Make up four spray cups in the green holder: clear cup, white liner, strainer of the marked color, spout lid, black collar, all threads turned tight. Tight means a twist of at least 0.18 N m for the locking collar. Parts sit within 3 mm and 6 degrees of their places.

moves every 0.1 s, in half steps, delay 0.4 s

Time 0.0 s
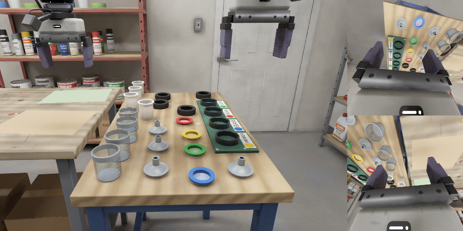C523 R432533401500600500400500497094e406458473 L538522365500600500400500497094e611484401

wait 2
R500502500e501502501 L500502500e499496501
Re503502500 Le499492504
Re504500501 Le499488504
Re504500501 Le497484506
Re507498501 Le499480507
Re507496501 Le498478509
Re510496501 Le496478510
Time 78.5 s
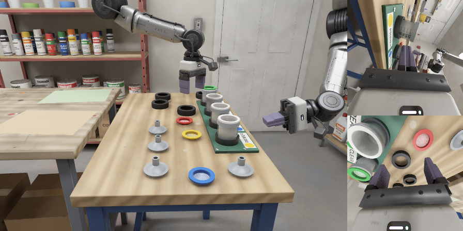C523 R516567461500600500433500426082e443491479 L570577412403525497475403499000e646507461

R497532494
R501516499
hold
hold
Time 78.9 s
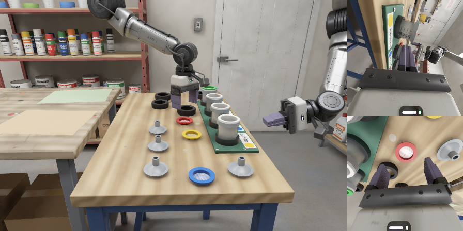C523 R510578451500600501431501428082e442491473 L570577412403525497475403499000e646507461

R499500501500502500500
hold
hold
R500518500499500501500
R501536499
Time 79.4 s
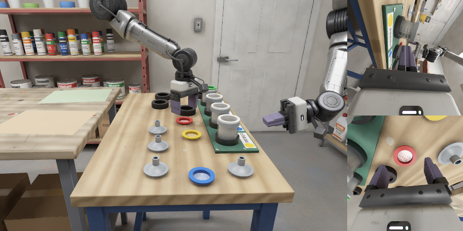C523 R510581451500600500431501428082e444492472 L570577412403525497475403499000e646507461

R501546499
R501544499500500500477
R499534499
R500522500e508506491
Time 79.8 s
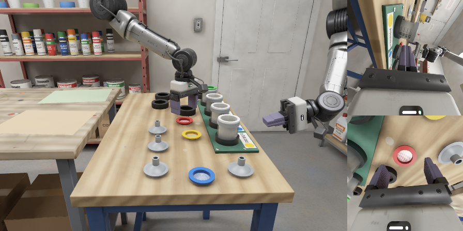C523 R510583451500600500430500429082e444493473 L570577412403525497475403499000e646507461

hold
R500502500
hold
hold
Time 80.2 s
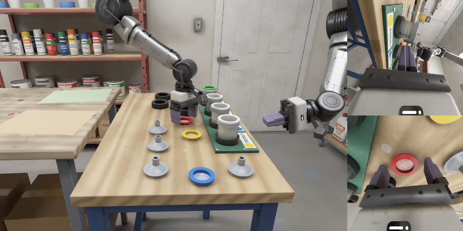C523 R510591450500600500430500429082e449496472 L570577412403525497475403499000e646507461

hold
hold
R500484500
R501464501
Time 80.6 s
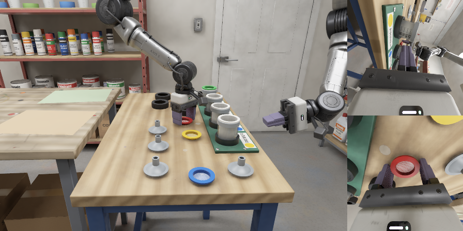C523 R510593451500600500430500429063e449496471 L570577412403525497475403499000e646507461

R506442503
R515428508
R528420514
R539420522
R557432533
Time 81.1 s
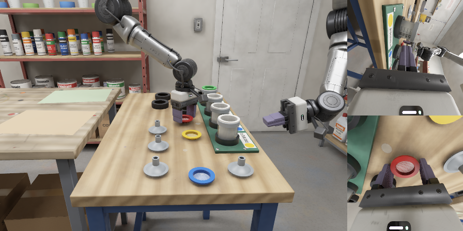C523 R510589451500600500430500429063e447495471 L570577412403525497475403499000e646507461

R571448541
R583466546
R583478546e559530527
R573490539
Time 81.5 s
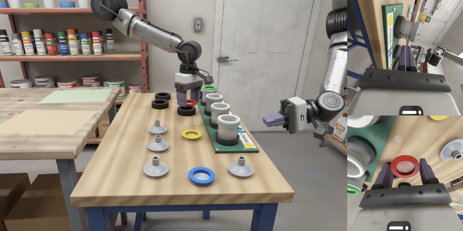C523 R515573453500600500430500429063e444492474 L570577412403525497475403499000e646507461

R558498531
R539506522
R522510515
R509508505
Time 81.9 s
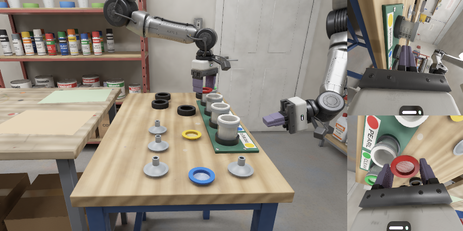C523 R531565462500600500430500429063e454497481 L570577412403525497475403499000e646507461

hold
hold
R500500500
hold
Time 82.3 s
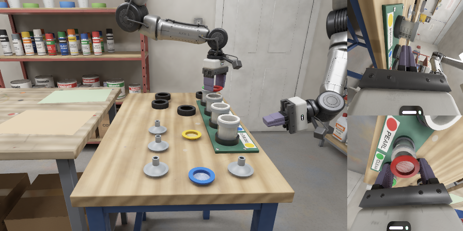C523 R540566467500600500430500429063e462500484 L570577412403525497475403499000e646507461

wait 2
R500508500
R501516501
R501522501
R500524500
R499522499
R500518500499500499519
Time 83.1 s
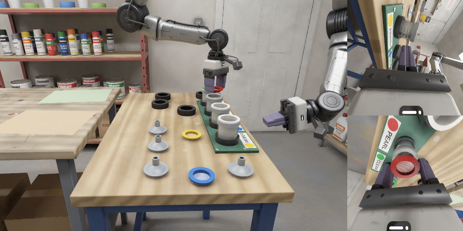C523 R540567468500600500430500429063e462501484 L570577412403525497475403499000e646507461

R500510500
R500506500
hold
hold
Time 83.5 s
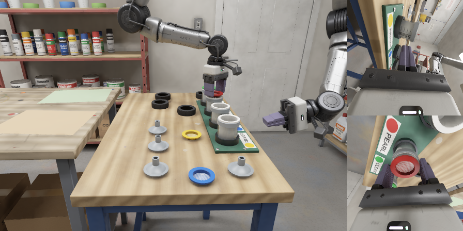C523 R540572468500600500430500429063e464501484 L570577412403525497475403499000e646507461

hold
hold
hold
R498484496
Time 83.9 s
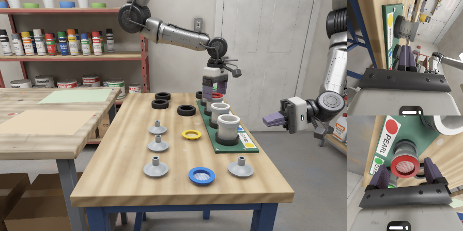C523 R540573468500600499430500429082e464501484 L570577412403525497475403499000e646507461

R495468485
R490460461
R484464431
R480476409e482504446
R477488401
R475498396
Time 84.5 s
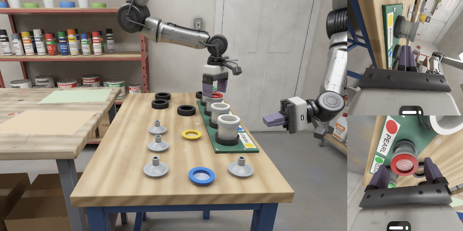C523 R540570467500600500430500429082e463501483 L570577412403525497475403499000e646507461

R475504396
R475508396
R475510396
R477510395
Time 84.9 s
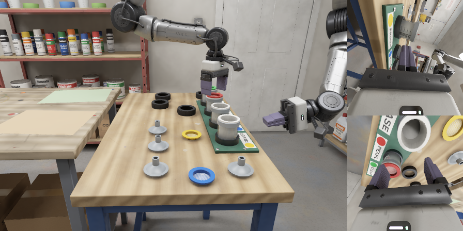C523 R536565450500600499430500429082e459501474 L570577412403525497475403499000e646507461

R475510396500500500500
R475508396
R475510396
R475510396500500500500
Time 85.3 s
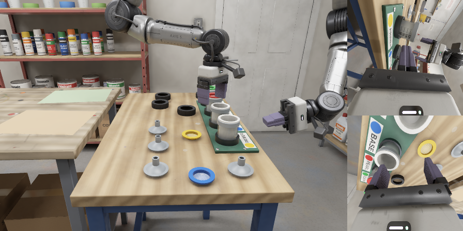C523 R531566428500600500430500429082e458502462 L570577412403525497475403499000e646507461

R477510398
R477510398
R477514398500500500500
R476520399
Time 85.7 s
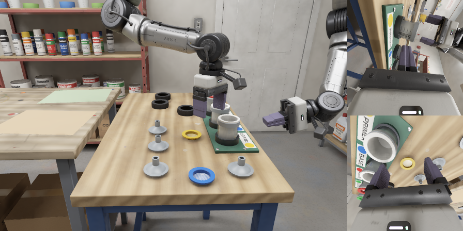C523 R526568406500600500430500429082e459502449 L570577412403525497475403499000e646507461

R477528403
R482534422500500500500
R486538444
R493536469
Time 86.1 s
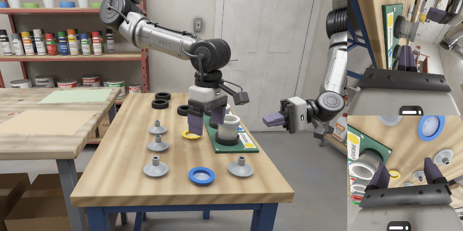C523 R521571385500600500430500429082e462501436 L570577412403525497475403499000e646507461

R497528486
R498516496
hold
hold
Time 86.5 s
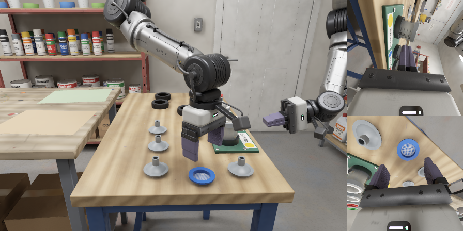C523 R517577368500600501430501428082e469500426 L570577412403525497475403499000e646507461

hold
R501518501
R501536501
R504546501
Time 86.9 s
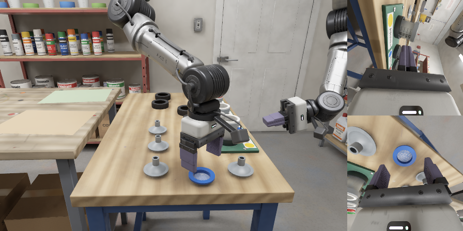C523 R517581366500600500430500428082e471500424 L570577412403525497475403499000e646507461

R500544500500500500477
R500534500
R500522500
hold
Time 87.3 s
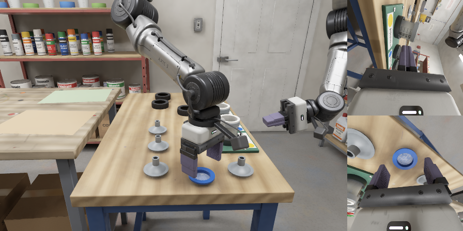C523 R517586366500600501430500428082e474501424 L570577412403525497475403499000e646507461

hold
hold
hold
hold
